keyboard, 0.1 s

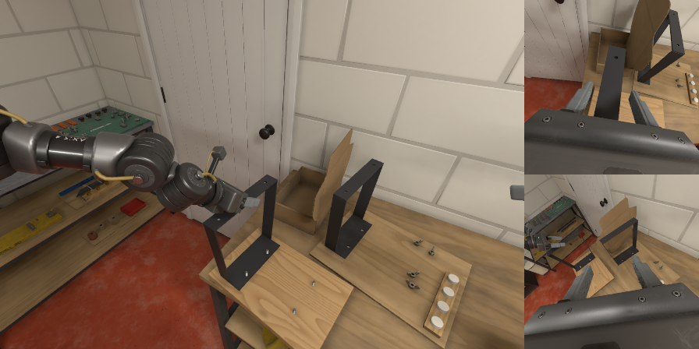R 403 240 286, -36 56 75, 92 8 39, 70. L -47 439 489, 49 64 60, 78 0 -63, 66. Base. Camera 725, 0 60 80, 100 0 0

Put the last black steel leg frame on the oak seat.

R> d4 f1 w3 k3 e3 j1 L> a6 r19 s3 e1 z3
